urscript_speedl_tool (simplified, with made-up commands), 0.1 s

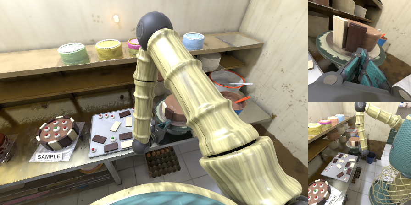R 82 648 496, 63 25 73, 76 0 -65, 0. Base. Camera 1641, 0 69 73, 100 0 0

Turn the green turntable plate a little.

speedl(in_tool([-0.001, -0.147, -0.003, -0.47, 0.07, 0.17]), a=5)
rq_move(255)
set_base([0.000, 0.000, 0.00])
